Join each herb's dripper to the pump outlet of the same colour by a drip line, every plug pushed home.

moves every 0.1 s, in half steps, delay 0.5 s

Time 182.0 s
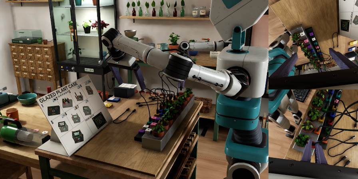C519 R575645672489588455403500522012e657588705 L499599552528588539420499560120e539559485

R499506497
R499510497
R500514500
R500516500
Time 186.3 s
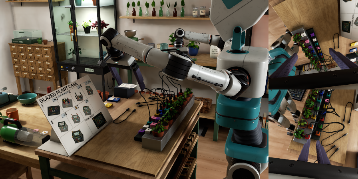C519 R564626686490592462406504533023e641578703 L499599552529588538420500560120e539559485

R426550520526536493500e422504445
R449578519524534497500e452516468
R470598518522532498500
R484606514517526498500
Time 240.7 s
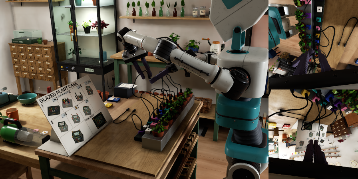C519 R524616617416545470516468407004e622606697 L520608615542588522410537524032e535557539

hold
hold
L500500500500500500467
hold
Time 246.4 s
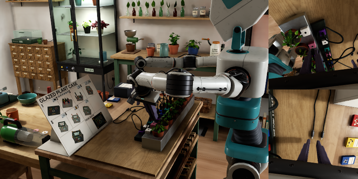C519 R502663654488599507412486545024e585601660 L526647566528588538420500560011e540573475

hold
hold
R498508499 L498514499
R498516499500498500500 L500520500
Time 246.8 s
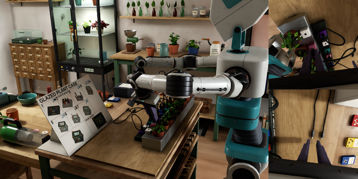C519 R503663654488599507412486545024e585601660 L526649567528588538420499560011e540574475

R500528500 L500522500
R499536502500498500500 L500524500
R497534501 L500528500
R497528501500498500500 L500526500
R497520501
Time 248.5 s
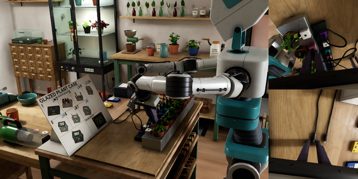C519 R503673653488599506411487543024e585606659 L526650567528588538420500560011e540574475

R499504502500500500479 L498500499498500499510
L498498499500500500506
hold
hold
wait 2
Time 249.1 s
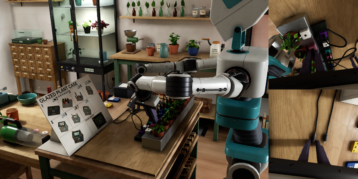C519 R502673653488599506411487543021e585606659 L526650567529588538420500560011e540574476

R499500502
R499498502 L498496499
R500494500 L497488496
R501486498 L492476489
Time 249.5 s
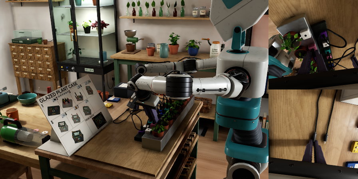C519 R502673653488599506411486543004e585606659 L525650566528588538420499560017e540574475

R501476498 L489462483
R501466498499502502500 L483446477
R501456498498504504500 L476432472498500499540e515478488
R502446496495504504500e510478523 L468422470498498499540
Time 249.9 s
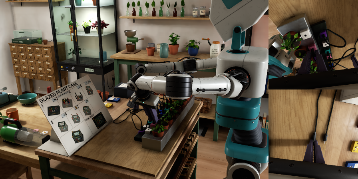C519 R502672654488599506411486543004e585606659 L525649566528588538420500560017e540574475

R503436495494504506500e511476526 L461416471500496500540
R504424493494506508500e513476527 L453414473500494500540
R503414490490510511500e512470529 L446416478498492499540
R504404488489512512500e515472528 L439416483498490499540
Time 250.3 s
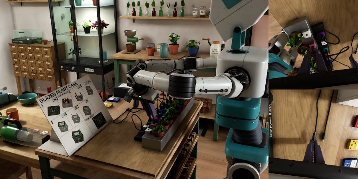C519 R503665653486599506412485545004e586604662 L521637561528588538420500560017e543571472

R505398487486512513500e512470524 L438418485499488502540
R505392487485512515500 L446432487499490502540
R506388485484514517500 L455446490500492500540
R504388484482514517500 L469464495500494500524
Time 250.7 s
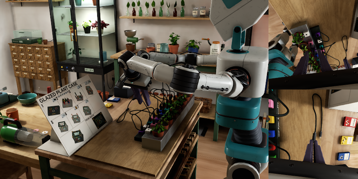C519 R503648652480598502416482550004e588598668 L511618555527588539417500556055e544566473

R504388484480514517500 L481478497
R504388480482516517500 L492490498
R506390476482516517500
R509392471480514517500e510462507
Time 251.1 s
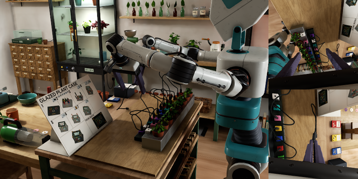C519 R504624649468594494424478561004e591591673 L499602552524588541413500550114e541560481

R511394467478512516500e509464505
R513398462478512516500
R514400456478512516500
R516402448478512516500
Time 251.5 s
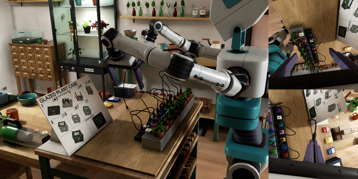C519 R505599644454588486435478572004e593584676 L496599552523588541413500549119e541559483

R519406442476510515500
R523416435479510514500
R525428427480508512500
R529438420483508511500
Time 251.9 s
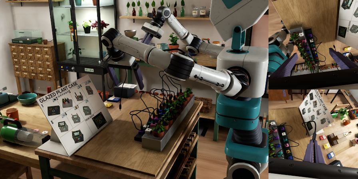C519 R508576636442578477445483582004e594577676 L496599552523588541413500549119e541559482

R530446417485506508500
R531456415487504507500
R530466417490504506500
R529474425491502504500
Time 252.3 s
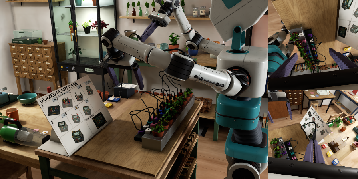C519 R513557621432567470453492588004e593571672 L496599552523588541413500549119e541559482

R527484431494502503500
R524492438
R520500445
R517502455
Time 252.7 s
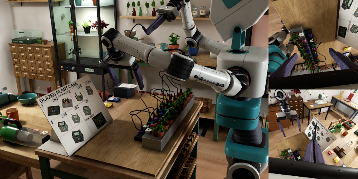C519 R520546603427560467457498590004e591565665 L496599552523588541413500549119e541559482

R514502465497498501500e499490488
R510502476
R505502487500500500500
hold
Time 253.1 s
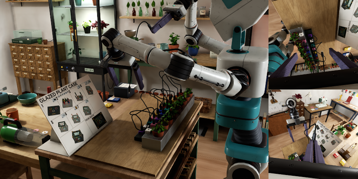C519 R526544588426558466458499591004e589562659 L496599552523588541413500549119e541559482

hold
hold
hold
hold
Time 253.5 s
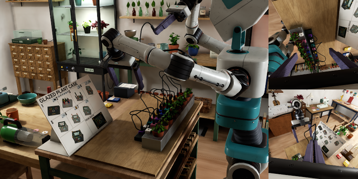C519 R528545583426558466458500591004e588560657 L496599552523588541413500549119e541559482

hold
hold
hold
hold
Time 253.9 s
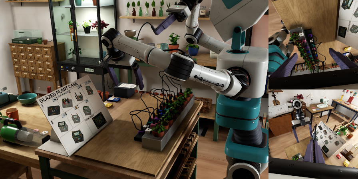C519 R528545582426558466458500591004e588560656 L496599552523588541413500549119e541559483

hold
hold
hold
hold
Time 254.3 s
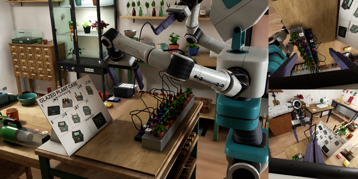C519 R528545582426558466458500591004e588560656 L496599552523588541413500549119e541559482

hold
hold
hold
hold
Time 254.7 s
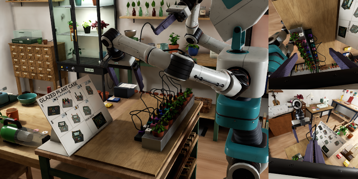C519 R528545582426558466458500591004e588560656 L496599552523588541413500549119e541559482

hold
hold
hold
hold
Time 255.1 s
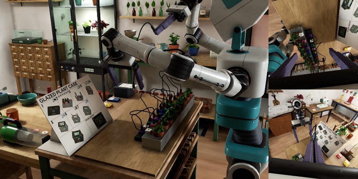C519 R528545582426558466458500591004e588560656 L496599552523588541413500549119e541559482

hold
hold
hold
hold
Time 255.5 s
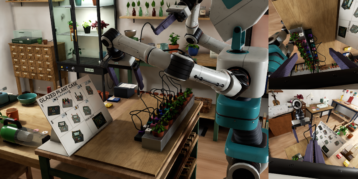C519 R528545582426558466458500591004e588560656 L496599552523588541413500549119e541559482

hold
hold
hold
hold
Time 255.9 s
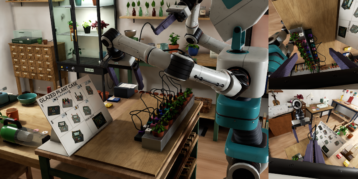C519 R528545582426558466458500591004e588560656 L496599552523588541413500549119e541559482

hold
hold
hold
hold
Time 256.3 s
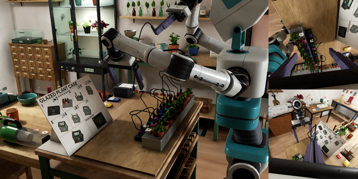C519 R528545582426558466458500591004e588560656 L496599552523588541413500549119e541559482

hold
hold
hold
hold
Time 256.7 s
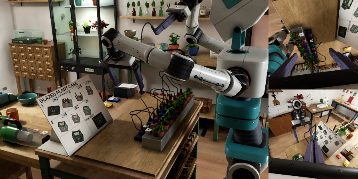C519 R528545582426558466458500591004e588560656 L496599552523588541413500549119e541559482

hold
hold
hold
hold
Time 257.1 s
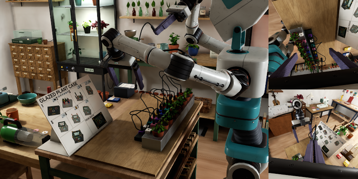C519 R528545582426558466458500591004e588560656 L496599552523588541413500549119e541559482

hold
hold
hold
hold
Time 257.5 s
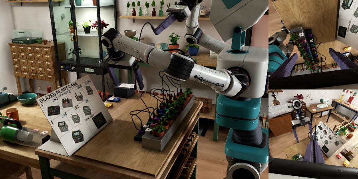C519 R528545582426558466458500591004e588560656 L496599552523588541413500549119e541559482

hold
hold
hold
hold
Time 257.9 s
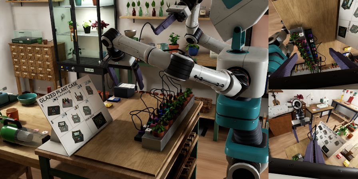C519 R528545582426558466458500591004e588560656 L496599552523588541413500549119e541559482

hold
hold
hold
hold
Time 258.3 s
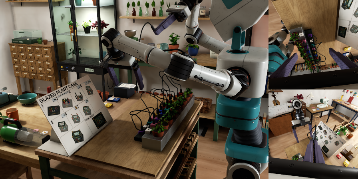C519 R528545582426558466458500591004e588560656 L496599552523588541413500549119e541559482

hold
hold
hold
hold
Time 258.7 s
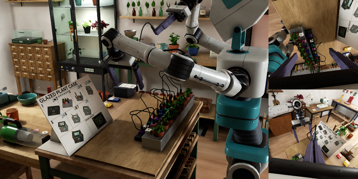C519 R528545582426558466458500591004e588560656 L496599552523588541413500549119e541559482

hold
hold
hold
hold
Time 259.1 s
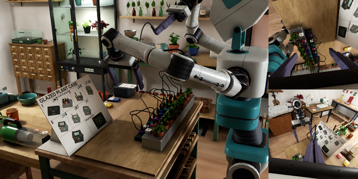C519 R528545582426558466458500591004e588560656 L496599552523588541413500549119e541559482

L502508510505500498460
L503520524514500496460
L507536542523500492460
L510546557531500489460
L515544567531502492460
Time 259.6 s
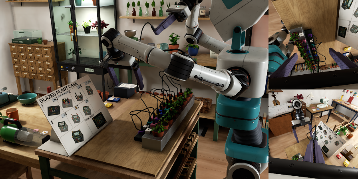C519 R528545582426558466458500591004e588560656 L496599552523588541413500549119e541559482

L519536567526502493460
L525522560516500495460
L525510552
L522502543
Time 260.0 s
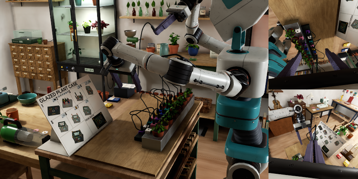C519 R528545582426558466458500591004e588560656 L498607561528579555413497549079e539566480

L520500535
L513498523e499490506
L507498513e500490504
L503498506
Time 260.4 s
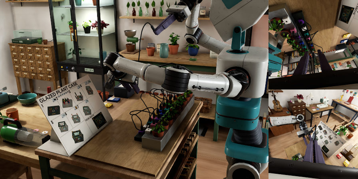C519 R528545582426558466458500591004e588560656 L503612574531570564413494549034e538570480

hold
hold
L500500500500500500466
hold
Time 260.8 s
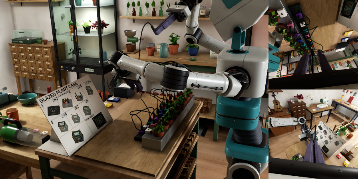C519 R528545582426558466458500591004e588560657 L506612580531570564413494549034e537568482

hold
hold
hold
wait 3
R499508502499502502500 L504510500
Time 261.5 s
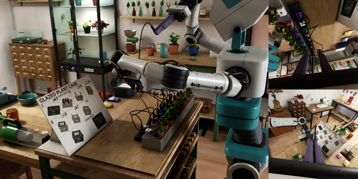C519 R528545582426558466458500591004e588560657 L506612580531570564413494548015e537568482

R499518506496502503500 L511522501
R496530512495504502500 L521538502497500501500
R494546515494506503500 L528552503494500499500
R491562520490510506500 L528566503491500500500
R490576524488512505500 L526574502491500500500
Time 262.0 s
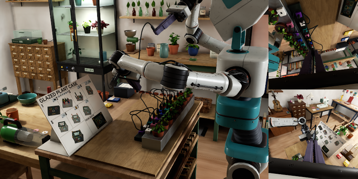C519 R528545583425557466459500591004e588561657 L507613580531570564413494548011e537569482

R488584527487512507500 L520580501491500500500
R487588529487512507500 L510582498491500500500
R489588530487512507500 L504582500493500501500
R489586530486510509500 L504578500493498501500e492512511
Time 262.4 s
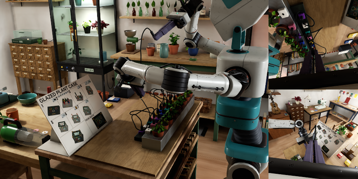C519 R527555586422553467463504593004e588571663 L512624581531573561413496549011e537571480

R490584528485510508500 L504564500e492512511
R490578527486510506500 L505548503e494512508
R491564522490508506500 L504534500
R493552517493508505500 L504518500500500500500
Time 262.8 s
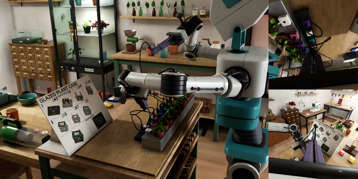C519 R524575592416545470472512595004e590589672 L515642581531577556413499549011e535576482

R496536512494506503500
R498522508496502503500
hold
hold
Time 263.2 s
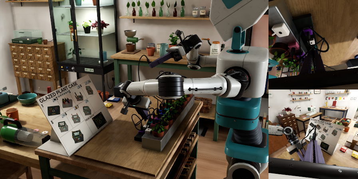C519 R522592598411537471477520595004e598608678 L516654581530578555412500548011e534578484

R500500500
hold
L500502500
L500508500
